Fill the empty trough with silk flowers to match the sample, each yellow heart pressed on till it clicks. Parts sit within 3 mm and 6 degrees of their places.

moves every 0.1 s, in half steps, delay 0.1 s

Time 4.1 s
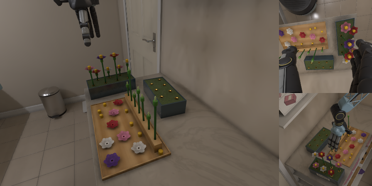C530 R446528423500600500483500599152t500408676i530590678m500590678r470590678e408394335

hold
Ri500503499r500503499
Ri500513494r500513494
Ri500520490r500520490
Ri500527483r500527483
Ri500521485r500521485
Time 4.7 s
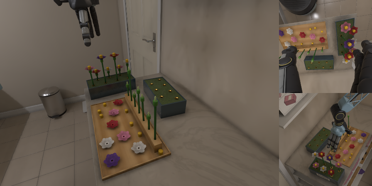C530 R447528423500600500483500599152t500407676i530611668m500590678r470611668e408394335

Ri500513490r500513490
Ri500507494r500507494
hold
hold
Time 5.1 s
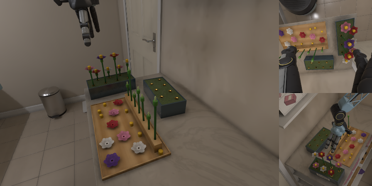C530 R447528423500600500483500599152t500407676i530624657m500590678r470624657e408394335

R507500496t500504500m500497500
R520500489t500507500m500493500
R522500488t500510500m500490500
Rt500510499m500490499
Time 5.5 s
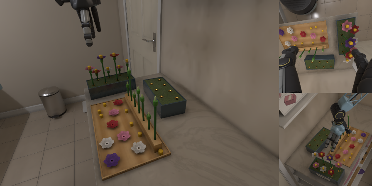C530 R450528422500600500483500599145t500415676i530625657m500582679r470625657e409394335

Rt500509499m500490499
Rt500508500m500490500
Rt500507500m500490500
Rt500506500m500490500
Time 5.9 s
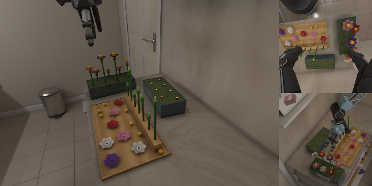C530 R450528421500600500483500599121t500425676i530625657m500569678r470625657e409394335

R500498500t500507500m500489500
Rt500507500m500489500
Rt500508499m500489500e495508495
Rt500509499m500489500e492514491
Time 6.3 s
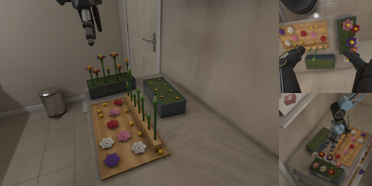C530 R450528422500600500483500599100t500433676i530625657m500556678r470625657e409395334

R501498498t500509500m500489500e491518489
Rt500509500m500488500e491518489
Rt500509500m500488500e491522489
Rt500509500m500488500e489526488
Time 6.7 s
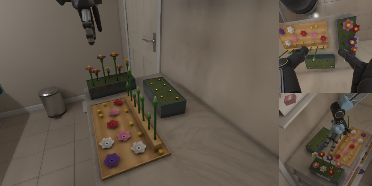C530 R450528421500600500483500599076t500443676i530625657m500542678r470625657e407399332

R498498499t500509500m500489500e489530487
Rt500510500m500489500e487532486
Rt500511500m500490500e487534486
Rt500512500m500495500e489536487
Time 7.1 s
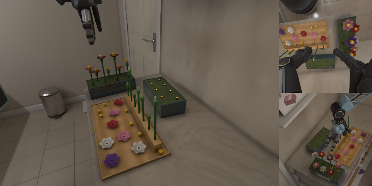C530 R450528421500600500483500599052t500454676i530625657m500529678r470625657e404406329

Rt500512500m500496500e489536488
Rt500512500m500498500e489536488
Rt500512500e491536489
Rt500508498i500497502m500486496r500497502e491536489
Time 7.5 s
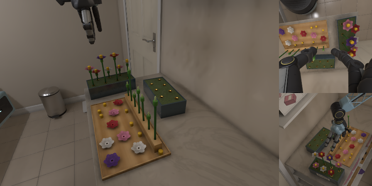C530 R450528421500600500483500599034t500467676i530625657m500525678r470625657e401413326

Rt500501500i500500501m500499500r500500501e490536491
Rt500501500m500503501e490536491
Rt500502501i500502499r500502499e491532493
R500502500e493528494
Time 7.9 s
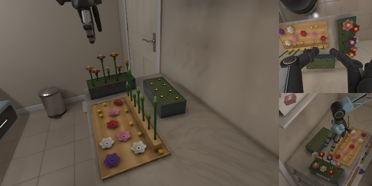C530 R450528421500600500483500599030t500471676i530625657m500524678r470625657e399421324

Re495524495
Re497520497
hold
Re499508498
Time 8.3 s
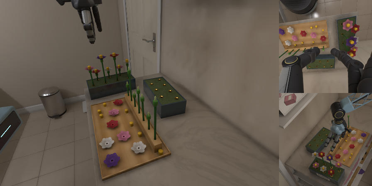C530 R450528421500600500483500599029t500473676i530625657m500525678r470625657e398425323

hold
hold
hold
hold
hold
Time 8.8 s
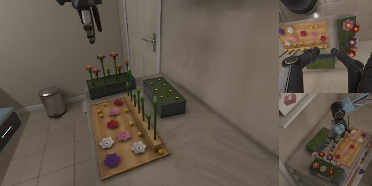C530 R450528421500600500483500599029t500473676i530625657m500525678r470625657e398426323

Re499508498
Re497516497
Re495520496
Re497516497
hold
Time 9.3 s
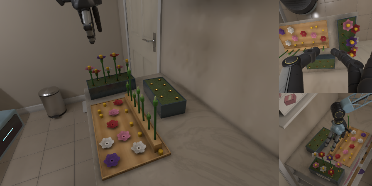C530 R450528421500600500483500599029t500473676i530625657m500525678r470625657e397429322

hold
hold
hold
hold
hold
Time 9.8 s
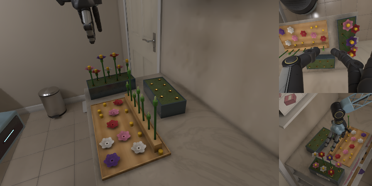C530 R450528421500600500483500599029t500473676i530625657m500525678r470625657e398429322

Re499506498
hold
hold
hold
hold
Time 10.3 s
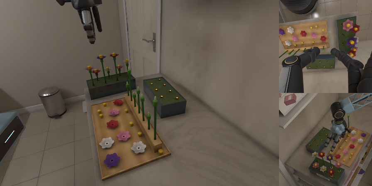C530 R450528421500600500483500599029t500473676i530625657m500525678r470625657e397430322

R505486495500502500500
R511478491500506500500
R524498482501512502500
R539530472501520504500
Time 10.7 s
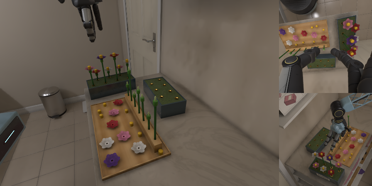C530 R451525420500600500486500599029t500473676i530625657m500525678r470625657e397430321

R555550460500528506500
R564556452502532507500
R569560449503534505500
R569560447501536504500
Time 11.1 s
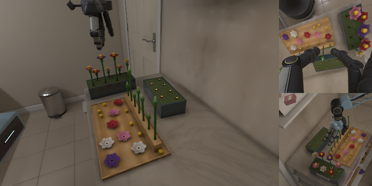C530 R463536411496600502507499600029t500473676i530625657m500525678r470625657e403431321

R569558447501536504500
R569560447503536505500
R566566450503536505500
R564570458503536503500
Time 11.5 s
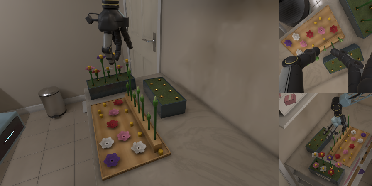C530 R478549400492600504534498594029t500473676i530625657m500525678r470625657e411433321

R555580474503532503500
R546586490503528503500
R531584507504524501500
R521572514504520501500
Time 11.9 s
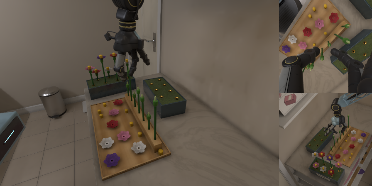C530 R490567395490599509555498583029t500473676i530625657m500525678r470625657e422439326

R512550516504514499500
R509534511502508499500
R503516505
hold
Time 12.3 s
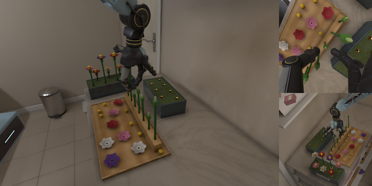C530 R492577398491599511563497578029t500473676i530625657m500525678r470625657e426442329

hold
hold
hold
R502512501
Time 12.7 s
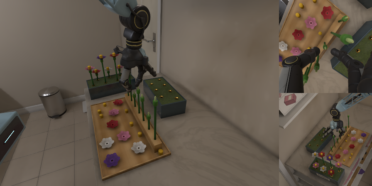C530 R492577398491599511563496578029t500473676i530625657m500525678r470625657e426442329

R504526501
R504540501
R500542500
R498538499
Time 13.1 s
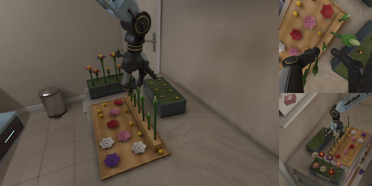C530 R493584398491599511563497578029t500473676i530625657m500525678r470625657e430445331

R500528500t500502500m500498500
R500516500t500506500m500495500
R500508500t500509500m500491500
Rt500505500m500495500
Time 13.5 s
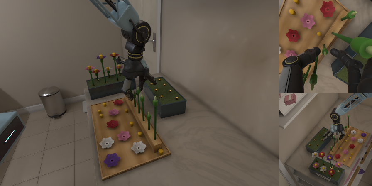C530 R493589398491599511563497578023t500476676i530625657m500522678r470625657e432446332

Rt500506500m500494500
Rt500502499m500497499
Rt500507497i500498502m500490496r500498502
R500496500t500511495i500494505m500482492r500494505
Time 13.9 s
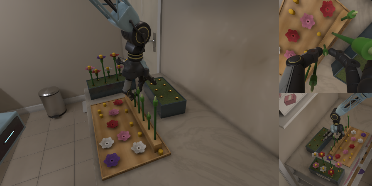C530 R493589398491599511563496578013t500481676i530625657m500517678r470625657e432446332

R500482500t500514494i500491508m500479490r500491508
R500466500t500513495i500492506r500492506
R501448498i500492506r500492506
R502436501i500492506m500480491r500492506
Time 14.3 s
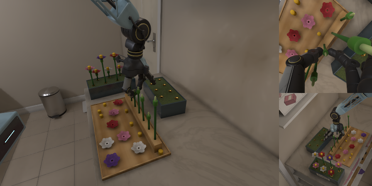C530 R493584398492599511563496578010t500482675i530615665m500515677r470615665e429444330

R510432503i500492505r500492505
R523438508i500492505r500492505
R552456515
R576474519i500494503r500494503
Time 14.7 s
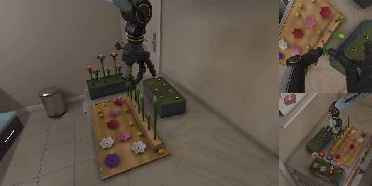C530 R496570400492599512563496578010t500482675i530606671m500515677r470606671e427442329

R592482522
R592482522i500495502r500495502e550540529
R582492519i500495502r500495502
R568504515i500495502r500495502
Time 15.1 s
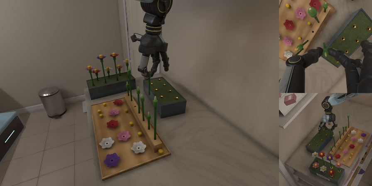C530 R515566404491599511563497578010t500482675i530599674m500515677r470599674e438451334

R552510508
R534508505
R515504504
hold
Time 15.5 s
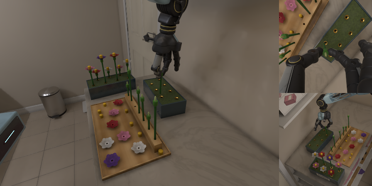C530 R525568406491599511563497578010t500482675i530596676m500515677r470596676e444456336

R500500500
hold
R500502500
R500508500502500499500
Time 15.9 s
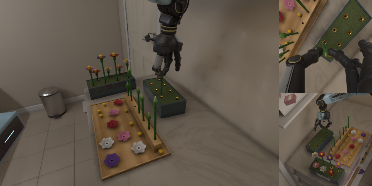C530 R526568406491599511563497578010t500482675i530595676m500515677r470595676e444456336

R501518498505500497500
R501524498
R501528498
R500536500
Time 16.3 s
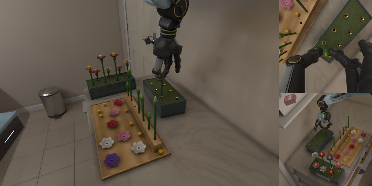C530 R526572406493599513563494578010t500482675i530595676m500515677r470595676e445457336

R500546500
R501552498
R501554498t500510496m500485494
R500544500t500503499m500495498
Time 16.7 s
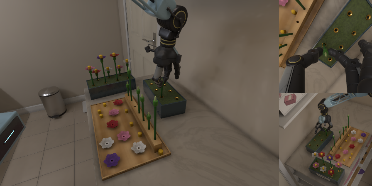C530 R526583406492599513563494578010t500482675i530595676m500515677r470595676e448460337

R500530500t500501500m500499500
R498516499t500501500m500499500
Rt500501500
hold
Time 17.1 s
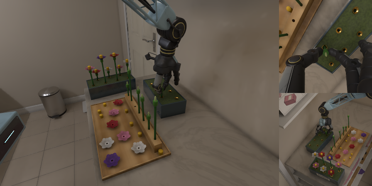C530 R526588406493599513563494578013t500481675i530595676m500517678r470595676e450462338

R500502500
Rm500497499
hold
Rt500502499
Rm500496499
Rt500498499m500500499
Rt500496499m500501498
Rt500496499m500502498
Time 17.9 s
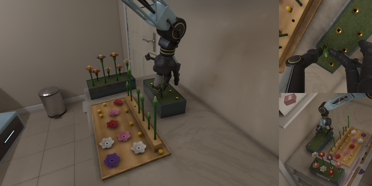C530 R526588406493599513563494578014t500480675i530595676m500517678r470595676e450462338

Rm500502499
R501490498t500497500i500508496m500505501r500508496
R501474498t500497501i500516491m500505502r500516491
R495460503500498500500t500497501i500517490r500517490
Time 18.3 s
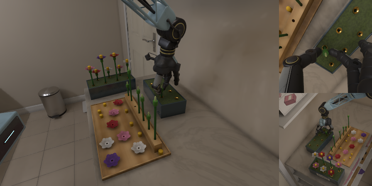C530 R526587406493599513563494578021t500476675i530600674m500521677r470600674e449461338

R487452509500494500500i500516490m500503501r500516490
R472446517499488498500t500495501i500512491m500505501r500512491
R454442524499478498500t500492500i500510492m500508500r500510492
R440444520497470497500t500489500m500510500
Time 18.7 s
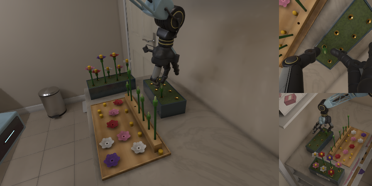C530 R521576409493599513557494582030t500473676i530619662m500526678r470619662e443455337

R437448501497466497500t500488500i500504497m500511500r500504497
R440452479497464497500t500489500m500511500
R444454457496464499500i500501499r500501499
R445458451496464499500m500504500
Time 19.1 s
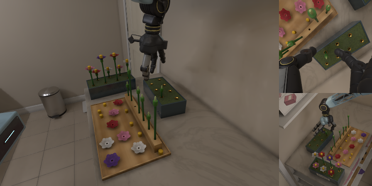C530 R508565407493599509534494594055t500460676i530624657m500539678r470624657e433446331

R446458449497464497500
R442460454499464498500
R442464463499464498500
R441476475497464497500
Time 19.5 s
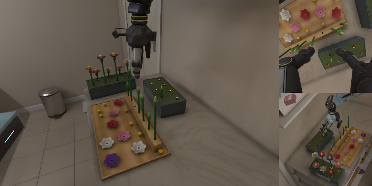C530 R496557397494600506507495600060t500458676i530625657m500541678r470625657e421438322

R437490486497464497500
R438512493499464498500
R443540494499466498500
R450566486499466498500
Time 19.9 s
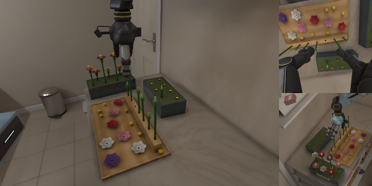C530 R483557394496600503479496598060t500457676i530625657m500541678r470625657e414434319

R459582476499468498500
R468590466501470498500
R471592463501472498500
R474594461501472498500
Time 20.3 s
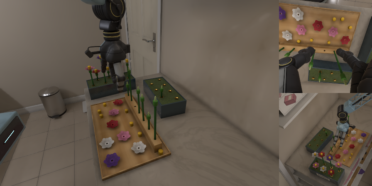C530 R474575389497600501457497590060t500457676i530625657m500541678r470625657e417435319

R474592459501472498500
R475584462501476498500
R478572467501480498500
R482556474501484498500e513510512
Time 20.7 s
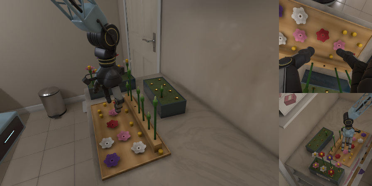C530 R469594380498600501440498580060t500457676i530625657m500541678r470625657e423438320

R489540480501488498500e509508513
R493522490499492498500e507504506
R497508495e504502501
R501502498500500500500
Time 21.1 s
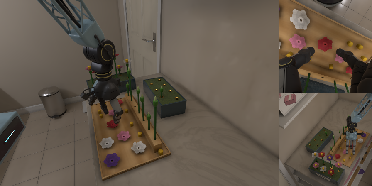C530 R466602377499600501433499575060t500457676i530625657m500541678r470625657e425439322

hold
hold
R498510499
R498524499
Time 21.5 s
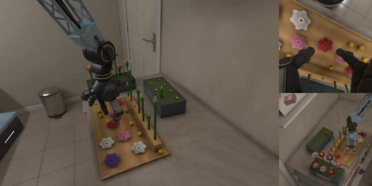C530 R466602377499600501434499575060t500457676i530625657m500541678r470625657e425440322

R500534500
R500538500
R500532500
R501522498
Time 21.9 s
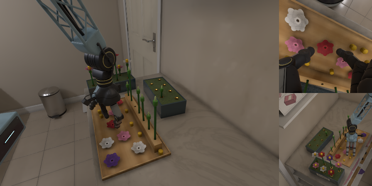C530 R466609377499600501434499575060t500457676i530625657m500541678r470625657e430443326

R500512500
R500510500
hold
hold
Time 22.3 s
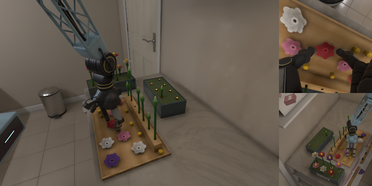C530 R466612377499600501434499575060t500457675i530625657m500541678r470625657e431444327

R500504500t500503500m500497500
R500502500t500506500m500493500
R500500500t500510500m500490500
Rt500502500i500499501m500497499r500499501
Rt500505499i500494505m500494498r500494505
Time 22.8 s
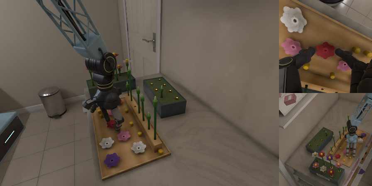C530 R466611377499600501434499575051t500461676i530625657m500535678r470625657e431444327

Ri500493506r500493506
Rt500505499i500492506m500494499r500492506
Ri500492506r500492506
Ri500492506r500492506
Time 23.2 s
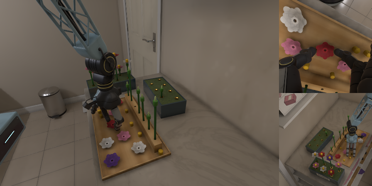C530 R466612377499600501434499575049t500461675i530617663m500534677r470617663e431444327

Rt500505500i500492505r500492505
Ri500492505r500492505
Ri500492505r500492505
Rt500506499i500493504m500495500r500493504
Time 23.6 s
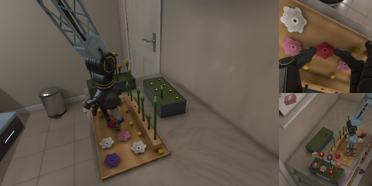C530 R466611377499600501434499575048t500462676i530607670m500533677r470607670e431444327

R500500500
R500484500
R501464502t500506499i500498501m500493499r500498501
R506442508500504500500
